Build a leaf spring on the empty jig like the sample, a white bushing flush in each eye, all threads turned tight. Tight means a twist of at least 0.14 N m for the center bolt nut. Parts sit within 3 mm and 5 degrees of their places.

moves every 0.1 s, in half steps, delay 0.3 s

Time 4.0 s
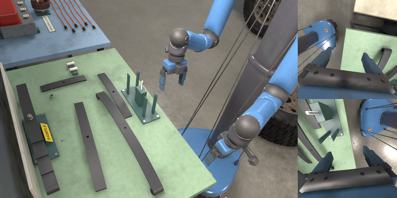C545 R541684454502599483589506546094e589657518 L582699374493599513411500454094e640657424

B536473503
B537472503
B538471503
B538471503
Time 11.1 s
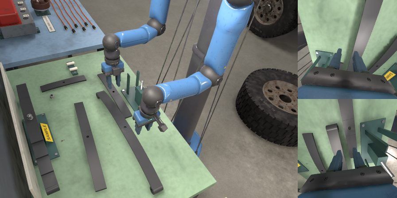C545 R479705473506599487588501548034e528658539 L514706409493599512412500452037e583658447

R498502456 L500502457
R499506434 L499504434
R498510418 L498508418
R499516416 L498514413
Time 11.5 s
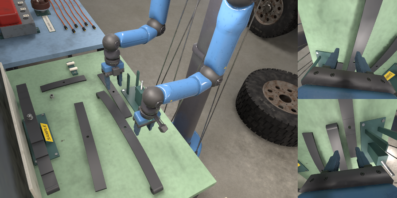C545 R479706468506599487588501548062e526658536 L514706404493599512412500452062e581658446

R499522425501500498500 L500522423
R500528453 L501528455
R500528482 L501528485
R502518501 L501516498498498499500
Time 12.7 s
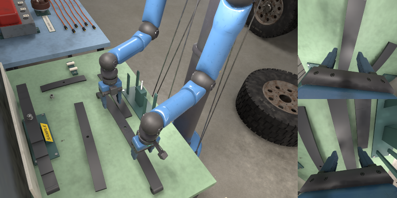C545 R478714448507599488588500548062e517655522 L514714383493599513413500451062e572657436

R501498503 L501498503
hold
hold
hold
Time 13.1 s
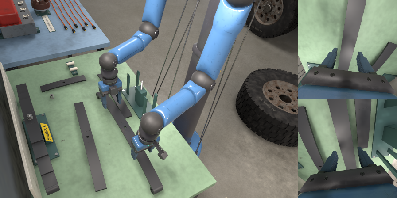C545 R478714448507599488588500548062e517655523 L514714384493599512413500451062e572657436

R500512500 L501514503
R500526500499498502500 L501526503
R500528500 L501530503
R500526500 L500528500
R500524500 L500526500
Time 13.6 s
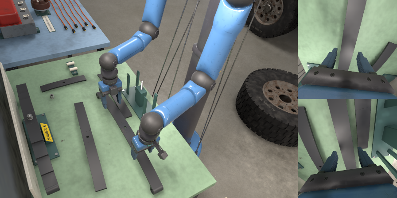C545 R478716448507599488587500548062e517655523 L514716384493599513413500451062e572657436

R500522500 L500522500
R500512500 L500514500
hold
hold
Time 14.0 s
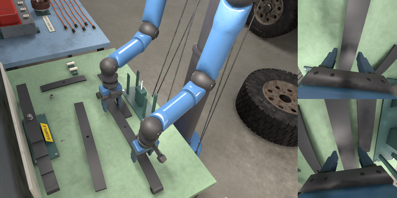C545 R478721448506599488587500549062e517655523 L514722384493599513413500451062e572657436

R500500500500500500474 L500498500500500500475
hold
hold
hold
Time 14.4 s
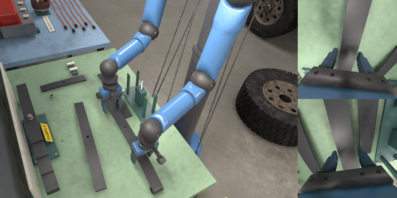C545 R478723448506599488587500549062e517655522 L514723384493599513413500451062e572657436

hold
hold
hold
R500500500500500500490 L500500500500500500490
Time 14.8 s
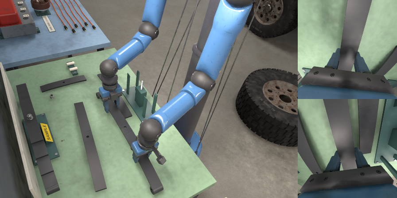C545 R478723448506599488587500549044e517655522 L514723384493599513413500451044e572657436

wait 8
L501500498
hold
hold
R499484502 L499484502
R499466511 L500466509
R499452531 L498452530
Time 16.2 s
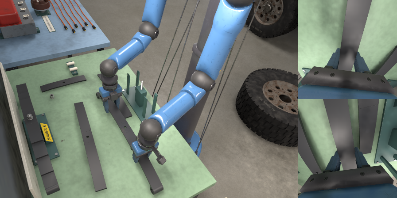C545 R478723448506599488587500549044e517655522 L514723384493599513413500451044e572657436

R501444557 L502444556
R504444574 L504442574
R504450583 L503448581
R504456586 L502452582
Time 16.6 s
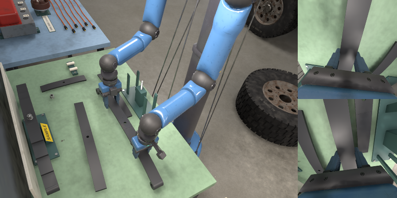C545 R478715454507599488587500549044e520657528 L514716390494599513413501451044e575658440

R504456583 L501454580
R503456581 L499454579
R507456581502500501500 L504454579
R519460580 L517458579
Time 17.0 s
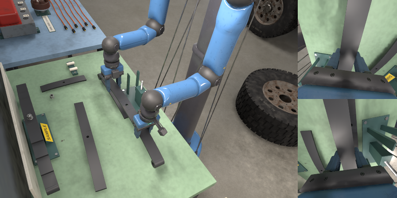C545 R479706473507599487587500549044e528658539 L514706409494599512412501452044e583658447

R532466580 L530462577499500502500
R546474572 L542470570
R553482558 L550480556502500501500
R547490539 L547488539502500501500
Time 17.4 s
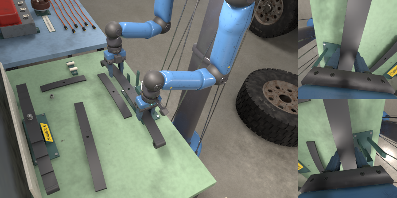C545 R482698490507599487588500548044e538657548 L517699426494599512412500452044e593657451

R537494524 L539492525
R527496514 L525492513
R516496508 L514492507
R511496508 L510494507
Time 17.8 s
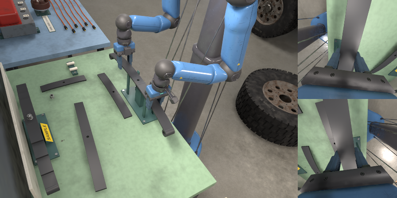C545 R492696500506599487588500548044e549654557 L528697436494599512412500452044e606654454

R510494507 L510494507
R508494506 L508492506
R505494503
hold
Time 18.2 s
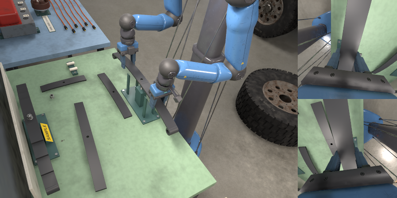C545 R495697501506599488588500548044e551653559 L530697437494599512412500452044e608653454

hold
L500494500
R502496501 L502494501
R504498502500498500500 L504494502
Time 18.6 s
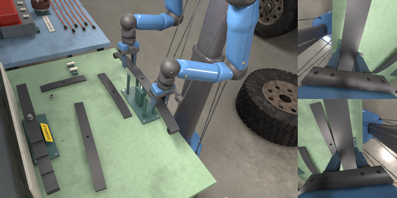C545 R495696502506599488588500548044e552652560 L531697437494599512412500452044e609652454

R504502502 L504496502500500500500
R502504501 L504502502
R502504501 L502504501
R502504501 L500504500
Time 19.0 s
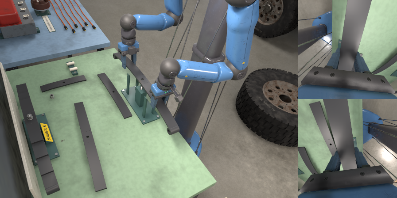C545 R495697501507599487588500548044e552652560 L531697437494599512412500452044e610652455

R502504501 L500502500
R502500501 L502498501
hold
hold
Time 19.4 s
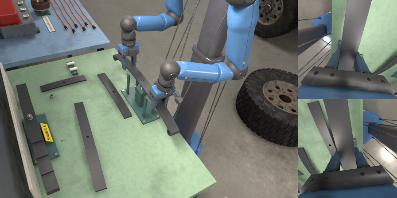C545 R496700501507599487588500548044e553652560 L531700437494599512412501452044e610652455

hold
hold
R500508500 L500508500
R500522500 L500522500
R502528501 L502526501
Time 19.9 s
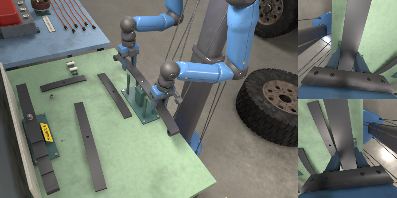C545 R496700501507599487588500548044e553652560 L531700437494599512412501452044e610652455

R502526501 L501526503
R501524503 L501524503
R502520501 L502520501
R502512501 L502512501
